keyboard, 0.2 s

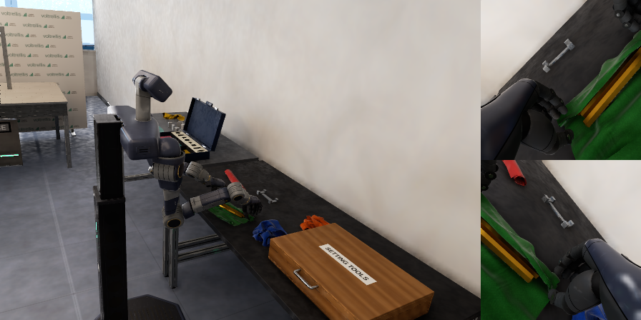R 118 912 1686, 15 98 16, 52 -21 83, 24, tips 15 27 124, 21 66 125, 4 67 125, -13 67 122, -28 68 109. L -33 913 1833, 15 98 15, -86 21 -46, 24, tips 15 -27 124, 21 -66 125, 4 -66 125, -12 -67 122, -28 -68 110. Base. Camera 1799, 3 35 94, 100 -8 0

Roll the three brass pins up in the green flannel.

R> d1 r6 s1 k2 q1 j1 x1 L> r6 w1 k1 j1
